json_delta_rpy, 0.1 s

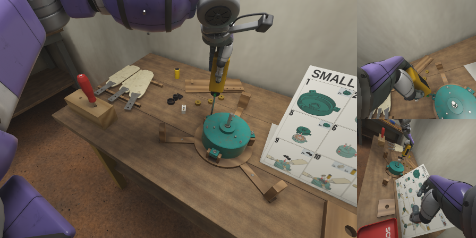R 463 -332 321, 0 0 -100, 61 79 0, 16, tips 17 25 106, 17 69 108, 6 44 74, -10 40 66. L 580 171 228, 0 -5 -100, -96 -27 1, 36, tips 16 -20 125, 21 -71 125, 4 -71 125, -12 -66 122. Base. Head 32 47. Camera 161 43 491, 58 36 -73, 53 -85 0

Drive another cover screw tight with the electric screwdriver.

{"right": {"grip": 0.17}, "left": {"position": {"x": 0.1, "y": 0.5, "z": 0.2}, "rotation": {"roll": 0.1, "pitch": 0.1, "yaw": 11.0}, "grip": 0.22}}
